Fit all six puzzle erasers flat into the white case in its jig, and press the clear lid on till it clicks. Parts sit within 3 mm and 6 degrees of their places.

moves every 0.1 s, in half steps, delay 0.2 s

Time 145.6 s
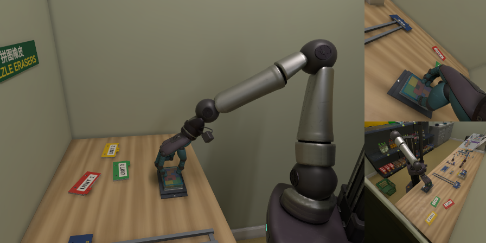C524 R493614410500600500402500480031t515524625i523570625m506570626r490540566l478539560e596518422

R502516500
R502520500
R502524500i500500501
R502528500
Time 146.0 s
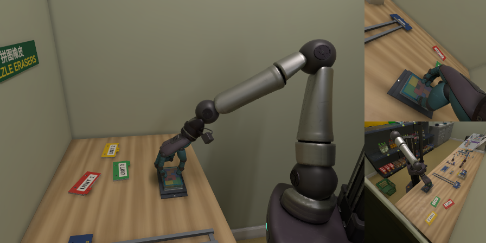C524 R493614410500600500402500480032t515523624i523570625m506570625r490540566l478539560e595518422

R504530500m500502501
R504534500t500501500
hold
Rt500502500i501502501
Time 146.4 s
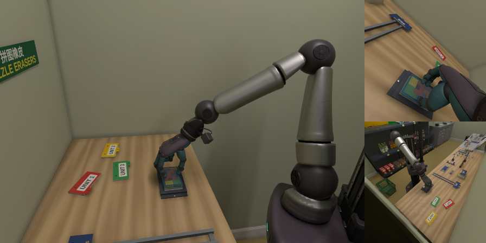C524 R493614410500600500402500480032t515522624i523569625m506570625r490540566l478539560e595518422

R506534501i501503501m500503501
Rt500503500
Rt500504500i501504501
hold
R506532499t500502501
R506520499t500497501i500507501m500506501
R506506499t500488501i500515501m500514501
R504498500t500482500i500520500m500519500
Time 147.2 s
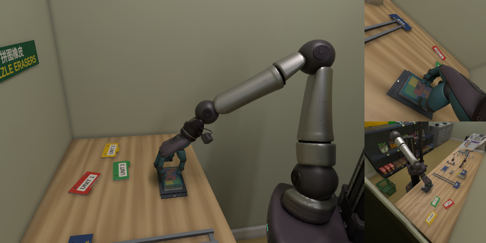C524 R493614410500600500402500480032t515522624i524569625m506570625r490540566l478539560e595518423

R504492500t500480500i500521500m500519500
R502490500i500519500m500515500
Rt500496500i500506500m500505500
R502492500i500499500m500500501
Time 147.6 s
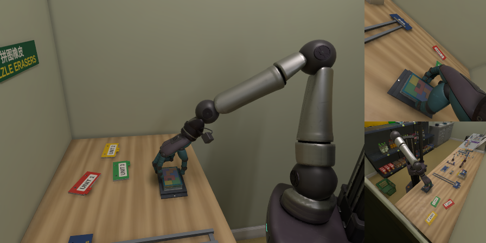C524 R493614410500600500402500480068t515506624i524588625m506589625r490540566l478539560e596518422

Ri500497500m500498500
Rm500498500
hold
R502500500
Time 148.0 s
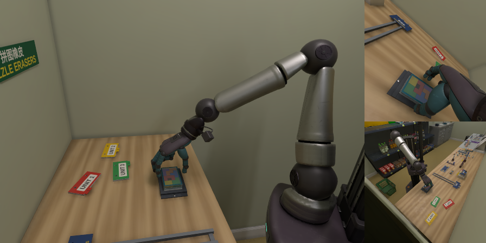C524 R493613410500600500402500480071t515504624i524590625m506590625r490540566l478539560e596518422

R502502500
hold
R502502500
R502504500
R502506500
R502508500
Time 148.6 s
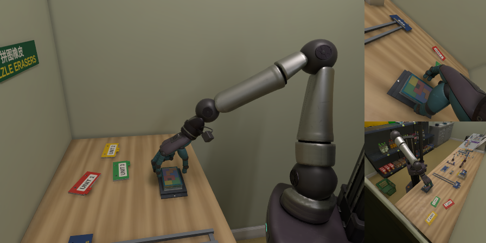C524 R493613410500600500402500480071t515504624i524590625m506590625r490540566l478539560e596518422

R500510500
R500514500
R502516500
R502516500
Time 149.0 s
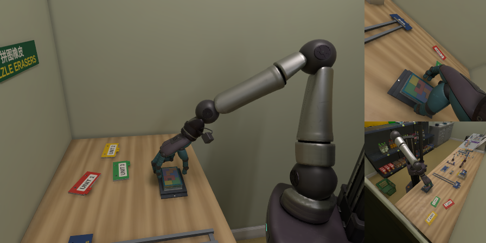C524 R493615410500600500402500480071t515504624i524590625m506590625r490540566l478539560e595518422

R502514500
hold
hold
R502502500
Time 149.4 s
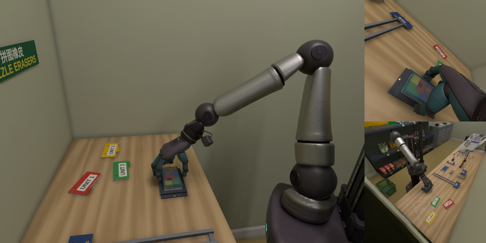C524 R493617410500600500402500480071t515504624i524590625m506590625r490540566l478539560e594519423

hold
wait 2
Rt500504500i500495500m500495500
hold
Rt500504500i500495500m500495500
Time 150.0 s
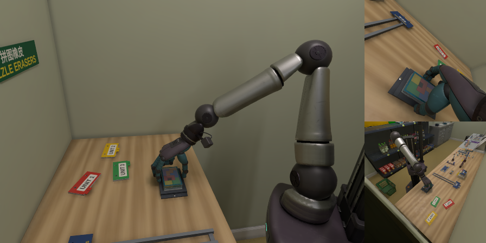C524 R493618410500600500402500480071t515504624i524590625m506590625r490540566l478539560e594519423

Rt500504500i500495500m500495500
Rt500504500i500495500m500495500
Rt500504500i500495500m500495500
Rt500504500i500501500m500500499
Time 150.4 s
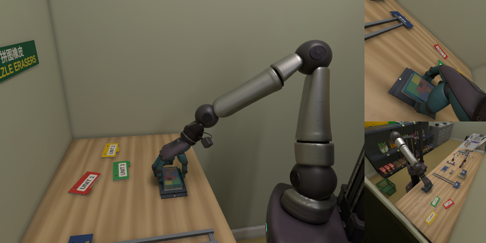C524 R493618410500600500402500480060t515508625i524584625m506584625r490540566l478539560e594519423

Rt500502500i500499500m500499500
Rt500508500i500496500m500496499r500500498l501500498
Rt500513499i500492500m500492499r500500497
R502498500t501514499l501500497
R502496500t501514498i499491499m500491498r500500497
R502494500r500500497l501500497
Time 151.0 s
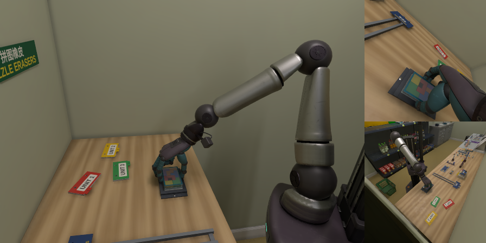C524 R493618410500600500402500480055t515511625i524582626m506582625r490540564l479539558e594519423

R502492500
Rm500492499r500500497l500500498
Rl500500498
hold
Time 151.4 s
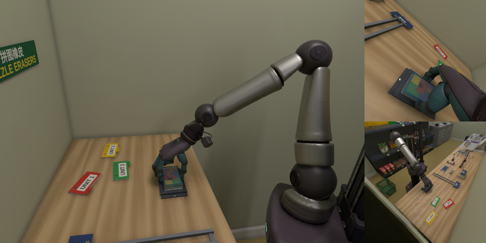C524 R493617410500600500402500480055t515511624i524581625m507581625r490540561l479539555e594519423

Rr500501498l500501498
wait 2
Rr500501498l500501499
R504502500
hold
R504504500r499502499l500501499
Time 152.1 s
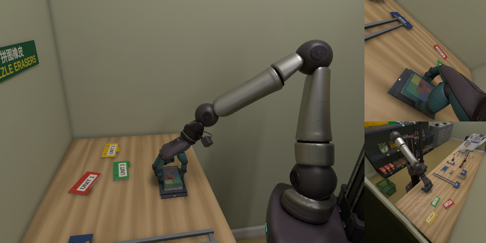C524 R493617410500600500402500480055t515511624i524582625m507581625r490541557l478541552e594519423

hold
hold
hold
hold
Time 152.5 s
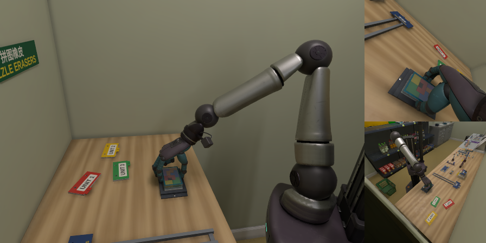C524 R493618410500600500402500480056t515511624i524582625m507582626r490543556l478542551e594519423

Rt500507500i500496500m500496500
Rt500499500i500499500m500499500
Rt500498500i500502500m500502500
Rt500496500i500504500m500504500
Rt500490500i500510500m500510500r500499502l500499501
Rt500492500i500510500m500510500r501497503l501497503
Ri500505500m500506500r500498506l500499504
Rr500499504l500499503
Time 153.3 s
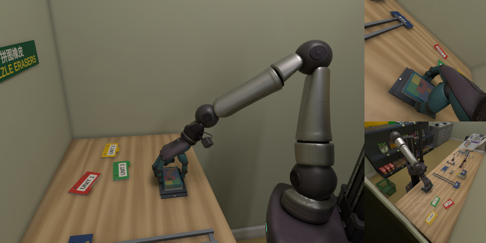C524 R493618410500600500402500480069t515505624i524589626m507589626r490542557l478541551e594519423

Rm500499500r500500503l500501504
Rr500501504l501499504
R500490500l501499504
R500476500r500500502
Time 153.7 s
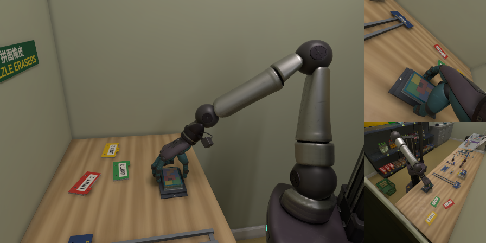C524 R493618410500600500402500480076t515501624i524592626m507592626r490540562l478540556e594519423

R502452500r500500502
R504428500r500499501
R508408499
R514394496
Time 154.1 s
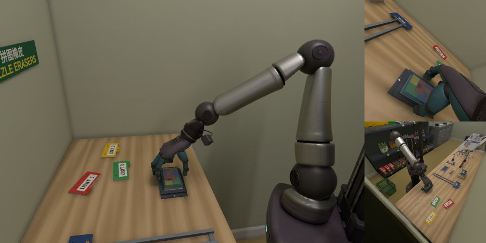C524 R493613410500600500402500480076t515501624i524592626m507592626r490541565l479539559e597518421

R524396495
R535410490e564498476
R543434489
R547460488
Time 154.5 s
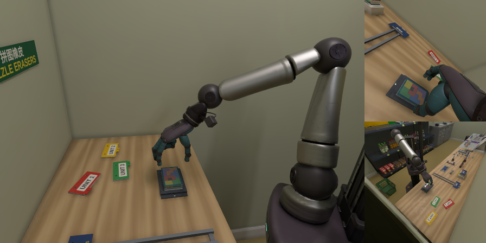C524 R495597410500600500402500480076t515501624i524592626m507592626r490540566l479539559e606516415

R541478491e547514509
Re529512511
hold
hold
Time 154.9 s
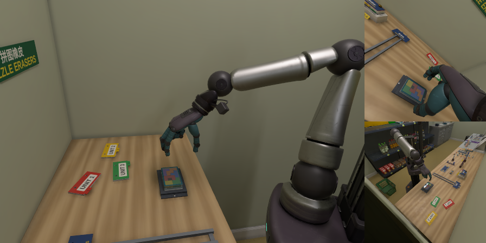C524 R502590408500600500402500480076t515501624i524592626m507592626r490540566l479539559e615518416

R502500500
hold
hold
hold
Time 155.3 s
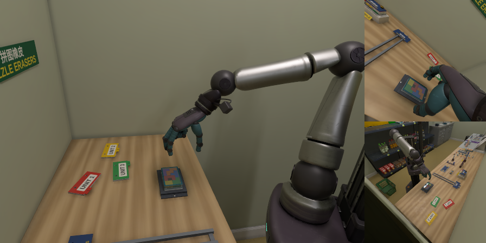C524 R503590408500600500402500480076t515501624i524592626m507592626r490540566l479539559e615518416

hold
hold
hold
hold
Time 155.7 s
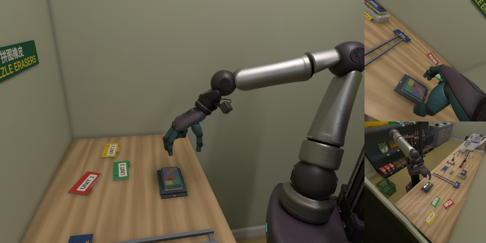C524 R503590408500600500402500480076t515501624i524592626m507592626r490540566l479539559e615518416

hold
hold
hold
hold
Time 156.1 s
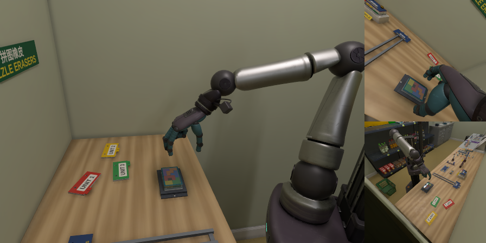C524 R503590408500600500402500480076t515501624i524592626m507592626r490540566l479539559e615518416

done
